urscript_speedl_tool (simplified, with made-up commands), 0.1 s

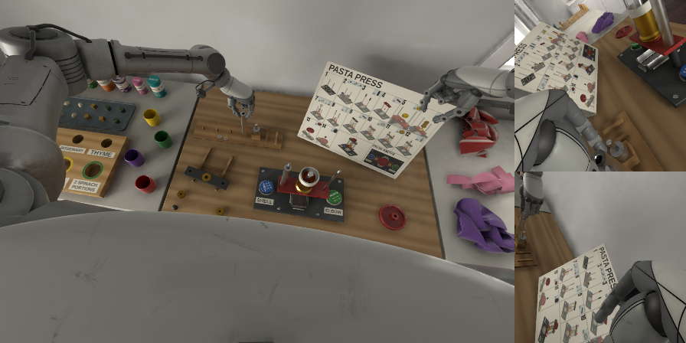R 434 427 352, 0 100 1, -45 -1 89, 14, tips 15 30 134, 17 72 136, 7 47 80, -11 44 72. L -53 639 514, 0 100 0, -99 0 15, 5, tips 16 -35 134, 17 -65 135, 7 -47 77, -11 -43 68. Base. Head 9 66. Camera 1582, 0 91 41, 100 0 0

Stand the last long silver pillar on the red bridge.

right: speedl(in_tool([0.000, 0.000, 0.000, 0.00, 0.00, 0.00]), a=5)
right: rq_move(221)
right: set_thumb([0.000, 0.000, 0.000])
right: set_index([0.000, 0.000, 0.000])
right: set_middle([0.000, 0.000, 0.000])
right: set_ring([0.000, 0.000, 0.000])
left: speedl(in_tool([0.003, -0.005, -0.122, 0.00, 0.00, 0.00]), a=5)
left: rq_move(255)
left: set_thumb([-0.011, 0.062, 0.038])
left: set_index([-0.011, -0.053, 0.034])
left: set_middle([0.000, -0.001, -0.012])
left: set_ring([0.000, 0.000, -0.010])
set_base([0.000, 0.000, 0.00])
set_head([0.00, 0.00])
